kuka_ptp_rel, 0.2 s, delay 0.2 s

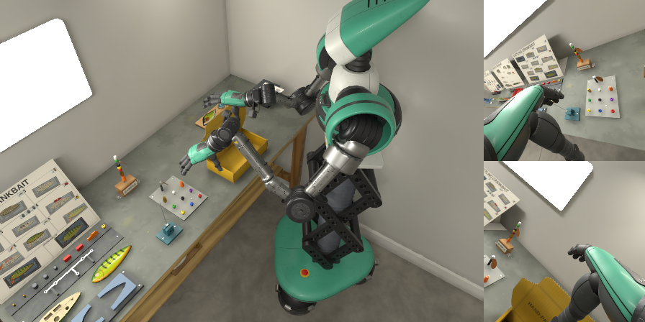R joints 21 10 -43 127 -31 -94 46, 464 -60 298, 46 -10 -88, 86 -20 47, 96, tips 15 -24 116, 21 118 117, 4 118 118, -13 119 114, -28 115 94. L joints 29 20 -13 116 18 -102 21, 498 195 281, 0 0 -100, -100 0 0, 96, tips 15 12 123, 21 -106 124, 4 -106 125, -13 -107 122, -28 -104 102. Torso joints 385. Base. Camera 269 1040 1230, 7 -68 -73, -100 -7 -4

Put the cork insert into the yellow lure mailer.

R: PTP_REL {A1 0.07, A2 -0.07, A3 -0.03, A4 -0.14, A5 -0.01, A6 0.01, A7 0.01}
L: PTP_REL {A1 0.00, A2 0.02, A3 0.06, A4 -0.11, A5 0.05, A6 0.08, A7 -0.05}
SET_base({forward 7.9, left 5.6, turn_left -7.00})
